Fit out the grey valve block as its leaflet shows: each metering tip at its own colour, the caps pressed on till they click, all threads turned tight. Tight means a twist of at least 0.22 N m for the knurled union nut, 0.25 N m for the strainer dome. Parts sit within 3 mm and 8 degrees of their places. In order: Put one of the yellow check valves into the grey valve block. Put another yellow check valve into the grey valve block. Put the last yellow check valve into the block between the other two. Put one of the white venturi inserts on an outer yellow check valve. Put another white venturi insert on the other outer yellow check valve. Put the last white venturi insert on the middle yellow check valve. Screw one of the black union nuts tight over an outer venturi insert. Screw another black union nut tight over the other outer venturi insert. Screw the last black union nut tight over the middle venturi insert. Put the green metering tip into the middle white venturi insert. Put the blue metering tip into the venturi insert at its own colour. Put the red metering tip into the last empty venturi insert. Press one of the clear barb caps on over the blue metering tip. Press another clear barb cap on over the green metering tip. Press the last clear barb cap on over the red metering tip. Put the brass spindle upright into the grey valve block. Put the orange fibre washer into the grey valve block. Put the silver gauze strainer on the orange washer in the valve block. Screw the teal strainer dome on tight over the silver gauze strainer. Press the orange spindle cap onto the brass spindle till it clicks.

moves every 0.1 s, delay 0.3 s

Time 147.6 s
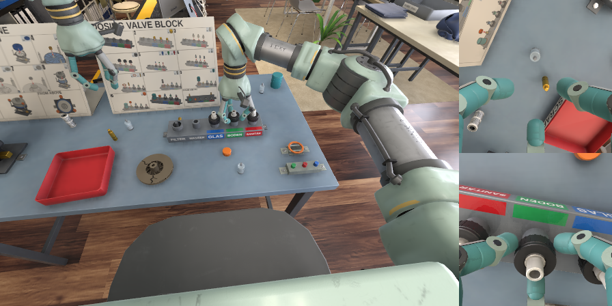C552 R503605369500600500401500512040t500473646i524515646m475515646e561552330 L410576371500600500593500463045t500531647i526484646m474485647e400519300 E494552

R501499499500417500500i501500501
R501499499499417500500t500499500
R501498499500417500500
R500498499500417500500
R501498499500417500500
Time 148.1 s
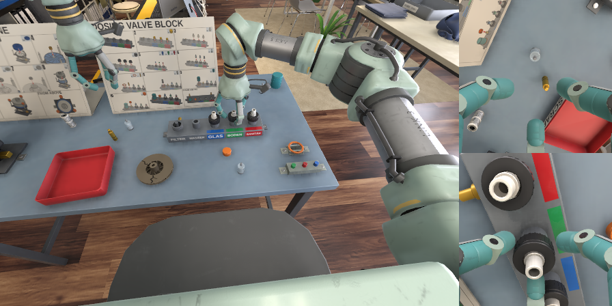C552 R503605369500600500444500417044t500470646i526516646m474515647e562546330 L410576371500600500593500463045t500531647i526484646m474485647e400519300 E494552

R501499498500417500500
R501499499500417501500m499500500
R501499498500417501500e498497500
R501499499500417500500
R501498499500417500500
